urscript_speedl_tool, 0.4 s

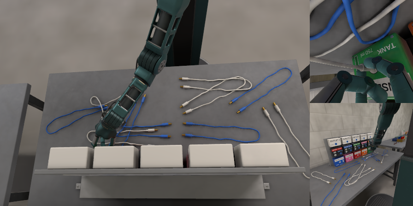R -357 985 135, -40 70 -59, 30 -51 -81, 21, tips 0 29 107, 12 7 153, -12 7 153. Base. Camera 1799, -11 94 32, 99 11 0

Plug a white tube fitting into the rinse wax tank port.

speedl(in_tool([0.002, 0.027, 0.021, 0.00, 0.00, 0.00]), a=5)
rq_move(244)
set_thumb([0.000, 0.000, 0.000])
set_index([0.000, 0.000, 0.000])
set_middle([0.000, 0.000, 0.000])
set_base([0.000, 0.000, -0.002])
